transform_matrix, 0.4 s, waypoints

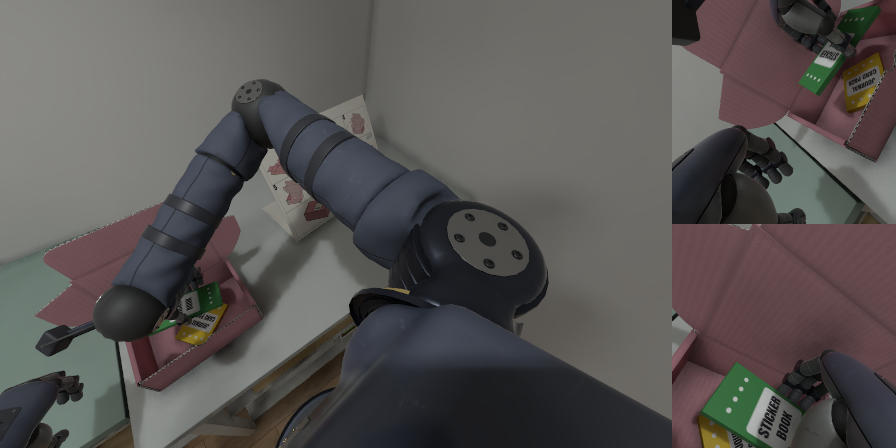R 472 -61 919, 2 -1 -100, 88 -47 2, 52, tips 14 9 124, 21 76 125, 4 76 125, -12 76 121, -28 71 109. L 448 147 937, 23 14 -96, -76 64 -9, 34, tips 15 -22 124, 21 -71 125, 4 -71 126, -12 -71 121, -27 -74 109. Base. Head -55 50. Camera 94 -63 1419, 37 -53 -76, -82 -57 0
right matrix: 0.471 0.882 0.019 0.472 0.882 -0.471 -0.014 -0.061 -0.003 0.023 -1.000 0.919; gripper: 0.052; thumb: 0.014 0.009 0.124; index: 0.021 0.076 0.125; middle: 0.004 0.076 0.125; ring: -0.012 0.076 0.121; little: -0.028 0.071 0.109
left matrix: -0.603 -0.764 0.229 0.448 -0.756 0.639 0.141 0.147 -0.254 -0.088 -0.963 0.937; gripper: 0.034; thumb: 0.015 -0.022 0.124; index: 0.021 -0.071 0.125; middle: 0.004 -0.071 0.126; ring: -0.012 -0.071 0.121; little: -0.027 -0.074 0.109
base: 0.000 0.000 0.000
head: -0.967 0.867

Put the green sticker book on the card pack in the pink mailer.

right matrix: 0.470 0.882 0.012 0.472 0.882 -0.470 -0.009 -0.061 -0.002 0.015 -1.000 0.899; gripper: 0.037; thumb: 0.016 0.036 0.120; index: 0.020 0.062 0.122; middle: 0.004 0.067 0.123; ring: -0.012 0.073 0.121
left gripper: 0.033; index: 0.021 -0.071 0.126; middle: 0.004 -0.071 0.125; little: -0.028 -0.073 0.109
